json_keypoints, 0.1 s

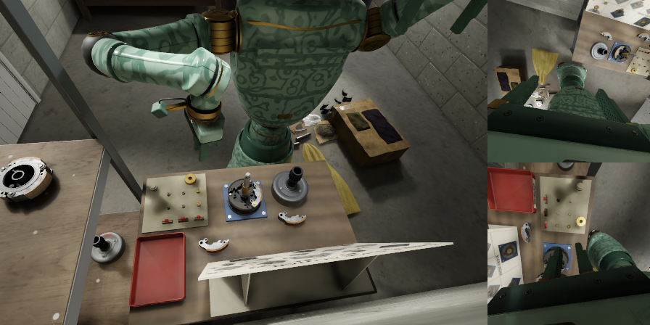R 425 -315 1052, 5 -13 -99, -95 -30 -1, 26. L 374 138 1322, 3 -1 -100, 0 -100 1, 110. Base. Camera 781 -286 1527, -55 12 -83, 14 99 6
{"right": {"points": [419.4, -299.5, 1171.2, 447.0, -308.3, 1052.5, 403.2, -322.0, 1052.2]}, "left": {"points": [370.5, 138.7, 1441.6, 373.9, 72.9, 1322.0, 373.4, 202.9, 1321.2]}, "base": [0.0, 0.0, 0.000]}

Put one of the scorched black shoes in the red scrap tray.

{"right": {"points": [396.0, -235.6, 1176.4, 430.5, -258.2, 1061.4, 388.8, -277.1, 1061.7]}, "left": {"points": [370.4, 139.5, 1441.6, 373.9, 73.7, 1322.2, 373.4, 203.7, 1321.2]}}
